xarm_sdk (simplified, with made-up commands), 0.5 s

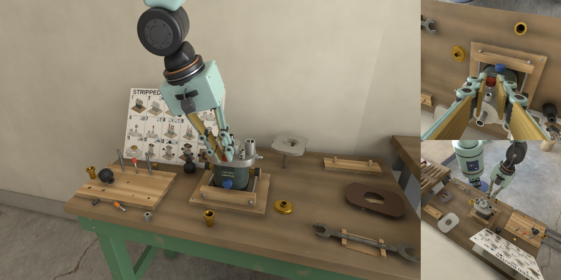R 625 41 947, -1 -35 -94, 71 65 -25, 18. Base. Camera 140 341 1276, 78 -43 -45, -50 -86 -6
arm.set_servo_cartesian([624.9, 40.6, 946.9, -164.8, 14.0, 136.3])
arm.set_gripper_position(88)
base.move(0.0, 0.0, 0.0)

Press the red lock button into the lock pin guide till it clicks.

arm.set_servo_cartesian([628.6, 35.5, 947.0, -164.3, 14.4, 136.5])
arm.set_gripper_position(54)
